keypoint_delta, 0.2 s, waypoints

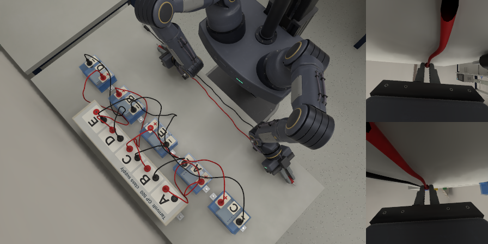R -91 1114 675, -57 50 65, -75 0 -66, 11. L 406 1115 117, 56 51 -65, 76 0 65, 11. Base. Camera 1131, 0 96 29, 100 0 0

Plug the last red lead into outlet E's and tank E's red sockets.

R500476497493505491509504505 L495478500493502495509502508 B500500500
